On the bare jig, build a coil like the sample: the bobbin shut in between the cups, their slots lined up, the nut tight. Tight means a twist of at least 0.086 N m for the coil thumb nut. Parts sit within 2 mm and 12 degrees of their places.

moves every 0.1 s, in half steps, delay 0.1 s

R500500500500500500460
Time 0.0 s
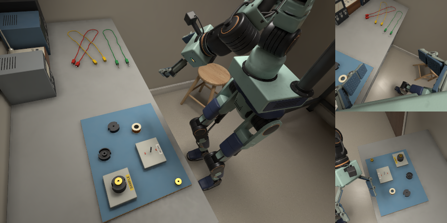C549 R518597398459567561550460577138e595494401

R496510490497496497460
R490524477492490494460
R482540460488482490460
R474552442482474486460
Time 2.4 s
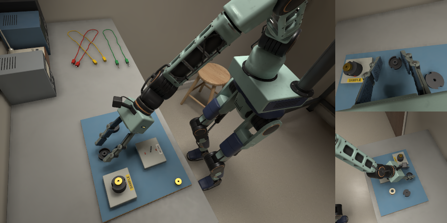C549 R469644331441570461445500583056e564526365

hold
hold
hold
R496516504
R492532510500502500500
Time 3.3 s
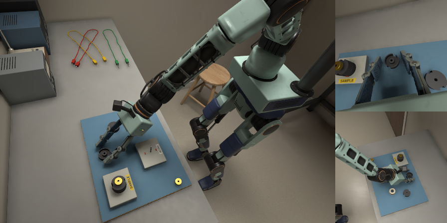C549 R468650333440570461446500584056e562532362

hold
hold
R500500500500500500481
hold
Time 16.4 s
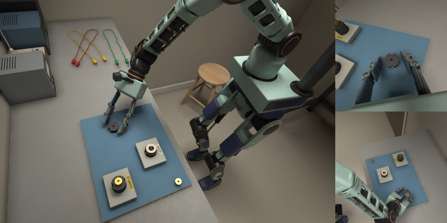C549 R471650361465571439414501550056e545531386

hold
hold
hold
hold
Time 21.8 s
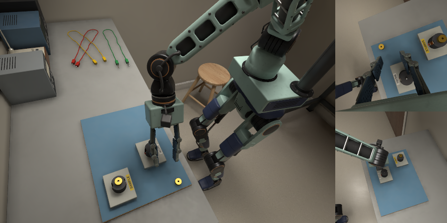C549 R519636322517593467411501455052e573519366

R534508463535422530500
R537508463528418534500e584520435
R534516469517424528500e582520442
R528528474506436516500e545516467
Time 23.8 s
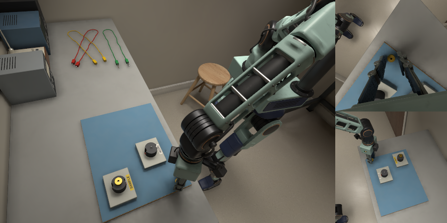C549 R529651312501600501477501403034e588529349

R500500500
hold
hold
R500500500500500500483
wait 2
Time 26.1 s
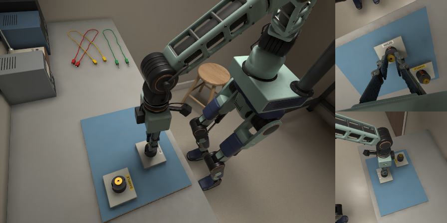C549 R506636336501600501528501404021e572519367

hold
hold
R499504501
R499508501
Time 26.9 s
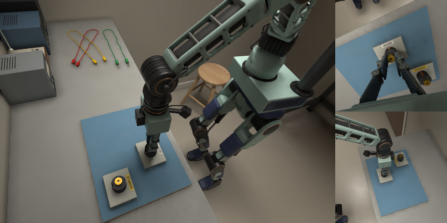C549 R506638336501600501527501404021e571520366

hold
hold
hold
R499506501500538500500
R499506501500578500500
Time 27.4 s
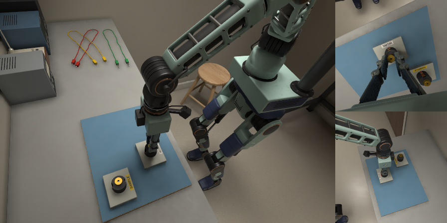C549 R506638336501600501516500401021e571520366

R499506501501598499500
R499506501501608499500e526522460
R499506501503614500500
R499506501503614500500
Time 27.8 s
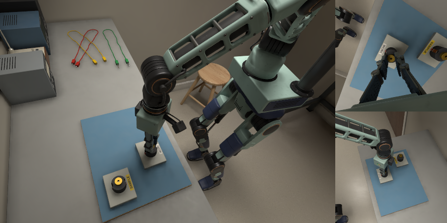C549 R506638336502600500441501419021e576524359

R499506501501612501500
R500506503501614501500
R500504503503614500500
R500504503501614499500
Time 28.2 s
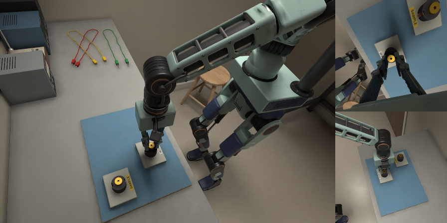C549 R506638336502600500400502502021e580528353

R500504503501614499500
R500504503503614500500e519532467
R500504503503614500500
R500504503503614500500
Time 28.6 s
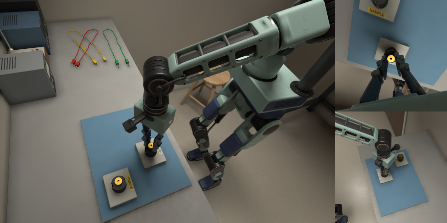C549 R506638336501600500429501571021e584533347

R500504503501614499500
R500504503501614499500
R500504503503612500500
R500504503503614500500
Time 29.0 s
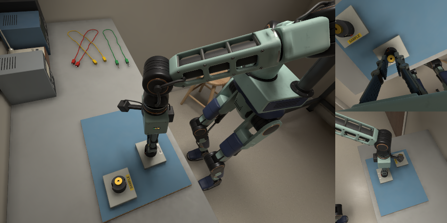C549 R506638336501600499507500600021e587539343

R500504503503614500500
R500504503501616499500
R500504503501614499500
R500504503503614500500
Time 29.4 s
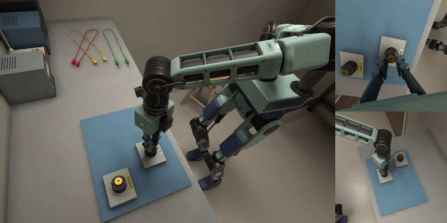C549 R506638336501600499586499551021e589544340

R500504503503614500500
R500504503501614499500
R500504503501614499500
R500504503501614499500e506532486
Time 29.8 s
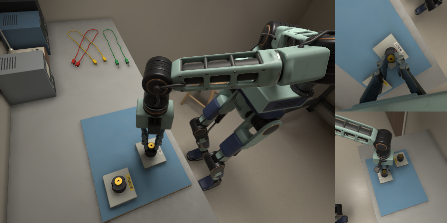C549 R506638335501600499598499479021e590549337

R500504503501606499500
R499504501501590499500
R499504501503554500500
R500502503501518501500
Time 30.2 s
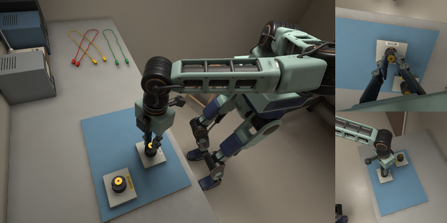C549 R506637335501600500566499425021e591554335

hold
hold
R499502501501502499510
hold
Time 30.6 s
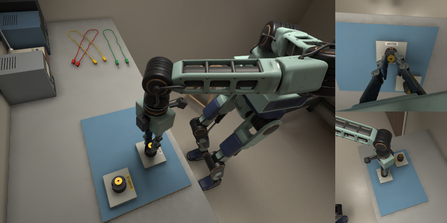C549 R505638336501600500565499424024e591554335

R499502501500500500500
R501500499
R501500499500494500500
R500498500500464500500
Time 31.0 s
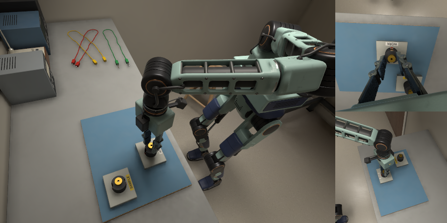C549 R506638335501600500567499425031e591554335

R500496500499430501500
R500498500499408501500e500484506
R500500500500398500500
R500500500500392500500
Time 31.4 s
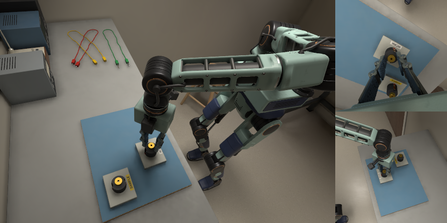C549 R505638336501600500598499480031e590550337

R500500500500392500500
R500500500501394501500
R499500499501394501500
R500498500500394500500e495478513
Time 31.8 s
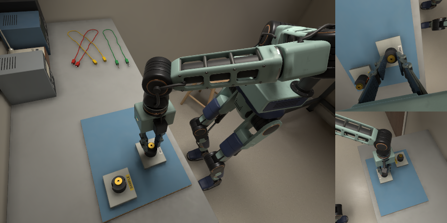C549 R505638336501600501581499558031e589544339

R500498500499392499500
R500500500500394500500
R500500500499394501500
R500500500499394501500
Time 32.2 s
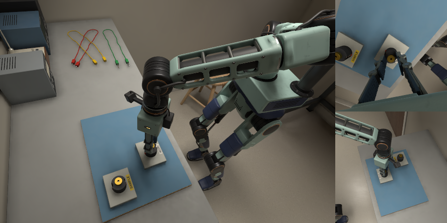C549 R505638336501600500513500599031e587539343

R500500500500394500500
R500500500500394500500
R500500500500394500500e489478518
R501500501500392500500
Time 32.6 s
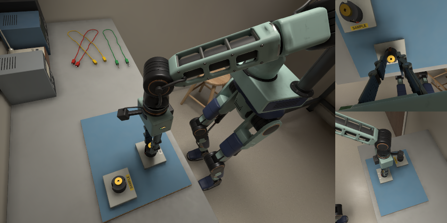C549 R506638336501600501429500570031e584533347

R501500499500392500500
R500498500499394501500
R500498500499394501500
R499500501500394500500
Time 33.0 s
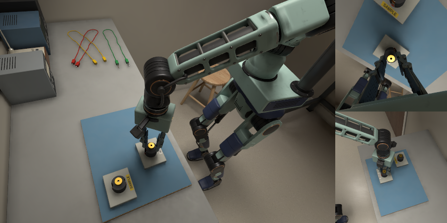C549 R506638336501600501400501496031e581528353

R500500500500394500500
R500500500500394500500
R500500500500394500500e486488518
R500500500500402500500e494498505
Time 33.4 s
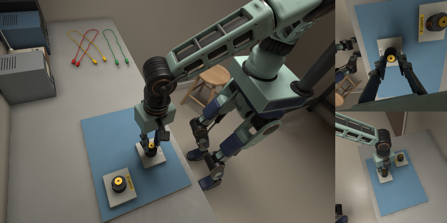C549 R506638336501600501434501425031e577524358

R500500500500418500500
R501500501500450500500
hold
hold
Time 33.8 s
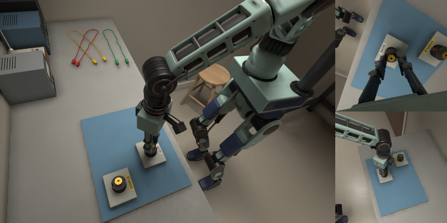C549 R506638336501600501460501409031e576523359

hold
R500500500500500500486
hold
hold
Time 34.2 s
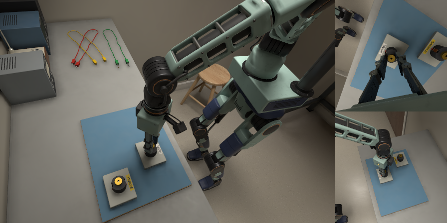C549 R506638336501600501460501409021e576523359

hold
R500500500500500500493
hold
R500500500501520499504
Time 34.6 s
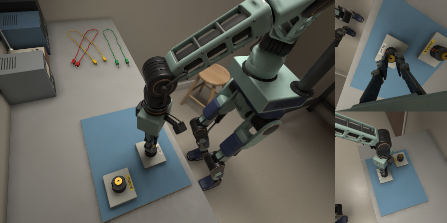C549 R506638336501600501458501409021e576523359

R500500500501554499500
R500500500501584499500
R500500500500598500500
R500500500501604501500e521522470
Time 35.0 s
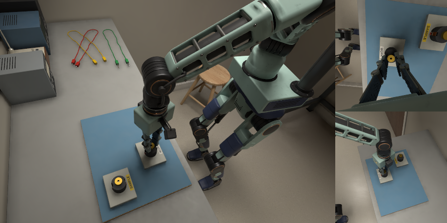C549 R506638336502600501416502445021e578526356

R500500500503606500500
R500500500503606500500
R500500500501604501500
R500500500501606501500
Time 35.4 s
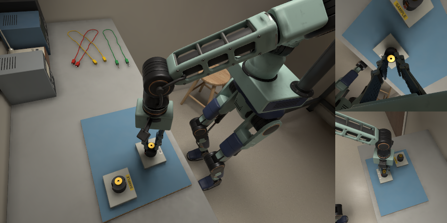C549 R506638336502600501406501533021e582531350

R500500500500608500500
R500500500501606501500e517528474
R500500500501608501500
R500500500501606501500
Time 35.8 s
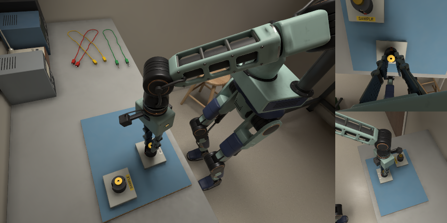C549 R506638336501600500460500592021e586536345

R500500500500606500500
R500500500501606499500
R500500500501606499500e511534479
R500502500501606501500
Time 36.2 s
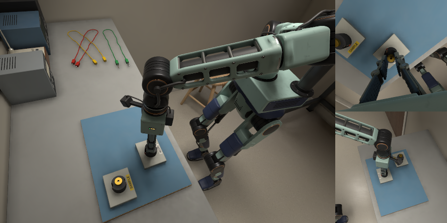C549 R506638336502600500529500596021e588542341

R500502500501608501500
R500502500501608499500
R500502500501606499500
R500502500503608500500
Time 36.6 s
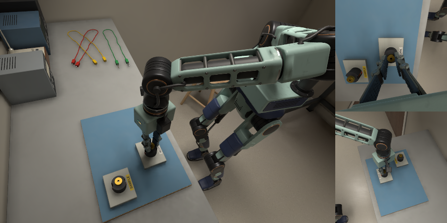C549 R506638335501600500590499544021e590548338

R500500500501606501500e508528488
R500500500500606500500
R500502500500608500500
R500502500500602500500
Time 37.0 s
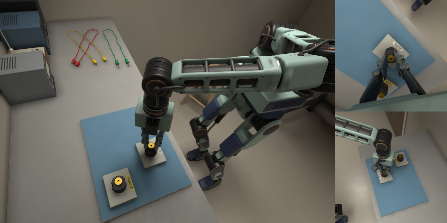C549 R506637335501600500590499456021e591553335

R500502500500592500500e503522492
R500500500500570500500
R500500500500532500500
hold
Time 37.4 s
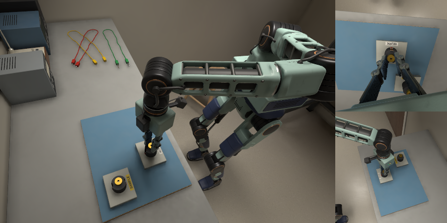C549 R505637335501600500565499424021e592556334

hold
R500500500500500500510
hold
hold
hold
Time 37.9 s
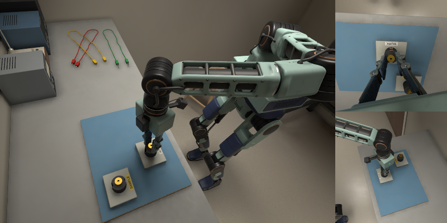C549 R506637335501600500565499424031e592556334

R500500500500494500500
R500500500500464500500
R500500500500430500500
R500500500500408500500
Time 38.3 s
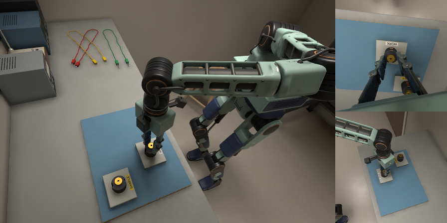C549 R506638335501600500584499445031e591554335

R500500500500398500500e500484506
R500500500500394500500
R500500500500392500500
R500498500500394500500
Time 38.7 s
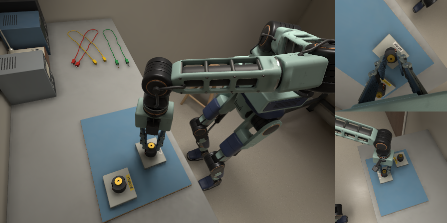C549 R506638335501600500598499522031e590550337

R500500500499394501500
R500500500499394501500e497476511
R500500500500394500500
R500500500500392500500
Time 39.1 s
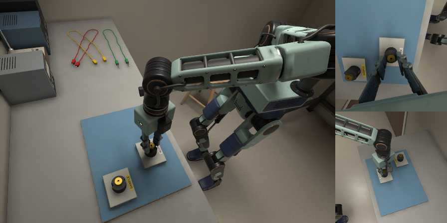C549 R506638336501600500560500580031e589544339

R500498500500394500500
R500498500500394500500
R500500500500394500500e494478514
R500500500499394501500
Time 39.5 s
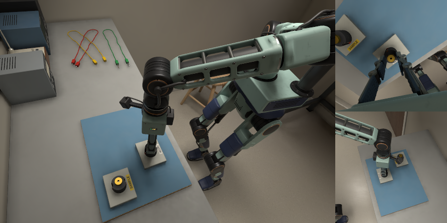C549 R506638336501600500482500598031e587539343

R500500500500394500500
R500500500500392500500
R500500500500394500500
R500500500500394500500
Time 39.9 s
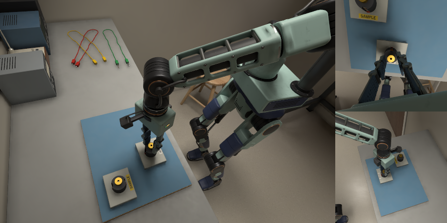C549 R506638336501600501416501554031e584533348

R500498500500394500500
R500498500500394500500e488480522
R500500500499394499500
R500500500499394499500
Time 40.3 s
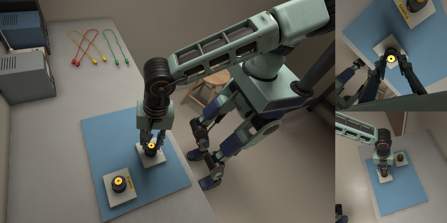C549 R506638336501600501403501477031e580528353

R500500500500394500500
R500500500500402500500
R501500499500416500500
R500500500500450500500
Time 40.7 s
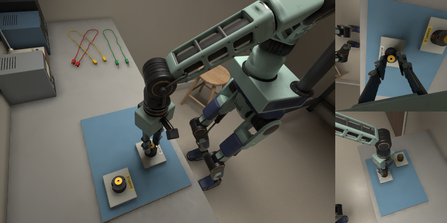C549 R506638336501600501446502416031e577524358

R500500500500482500500
hold
hold
hold
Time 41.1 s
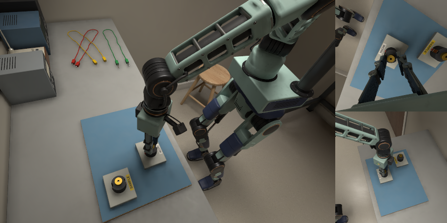C549 R506638336501600501460502409031e576524359

R500500500500502500486
hold
hold
hold
R500500500500500500493
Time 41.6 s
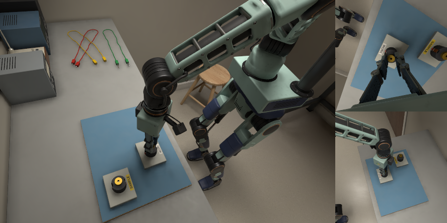C549 R506638336501600501459502409021e576524359

hold
R500500500499518499500
R500500500499554499500
R501500501500584500500e518514475
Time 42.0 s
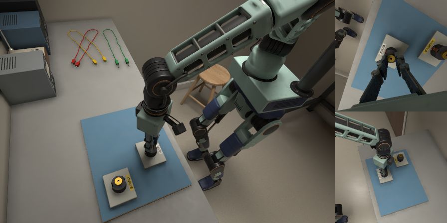C549 R506638336502600501443502418021e577525358

R501500501501598501500
R501500501501604501500
R500500500500606500500
R500500500501608499500
